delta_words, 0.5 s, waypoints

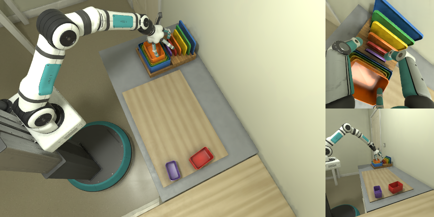R 25 941 780, 47 84 27, 18 21 -96, 148, tips 0 -74 147, 29 -9 147, 44 61 147, -57 78 143, -92 -28 143. Base. Camera 1104, 2 94 35, 100 -2 0

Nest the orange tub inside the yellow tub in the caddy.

R right 2 down 44 away 6 tipnear 4 tipleft 2 open 6i500500500m500499500r498504499l499495499 B500500500
